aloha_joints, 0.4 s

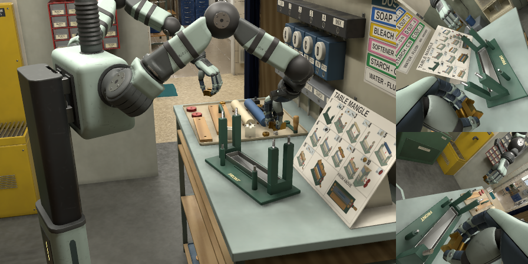R joints 135 19 -29 83 -68 -48 -67, 478 -306 1098, 0 -1 -100, 8 100 -1, 23, tips 13 18 105, 17 54 106, 3 53 105, -11 53 102. L joints 138 26 33 107 9 -21 -66, 493 73 1103, 2 1 -100, -40 92 0, 24, tips 13 -20 104, 18 -56 105, 4 -56 105, -10 -56 102. Torso joints 815. Base. Camera -379 -1308 1605, 47 80 -38, 85 -52 -3
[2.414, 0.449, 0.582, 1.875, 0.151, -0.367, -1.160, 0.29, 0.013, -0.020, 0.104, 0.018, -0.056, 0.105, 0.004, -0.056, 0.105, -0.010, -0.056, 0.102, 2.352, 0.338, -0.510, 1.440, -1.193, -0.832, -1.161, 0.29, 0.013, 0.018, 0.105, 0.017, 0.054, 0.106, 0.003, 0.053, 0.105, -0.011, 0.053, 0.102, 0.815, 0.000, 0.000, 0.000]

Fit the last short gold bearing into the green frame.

[2.288, 0.287, 0.649, 1.649, 0.047, -0.583, -1.300, 0.10, 0.014, -0.046, 0.095, 0.017, -0.042, 0.101, 0.004, -0.050, 0.103, -0.010, -0.051, 0.101, 2.323, 0.386, -0.480, 1.362, -1.216, -0.898, -1.152, 0.11, 0.013, 0.045, 0.096, 0.017, 0.038, 0.100, 0.004, 0.045, 0.101, -0.010, 0.049, 0.100, 0.816, 0.000, 0.000, 0.000]
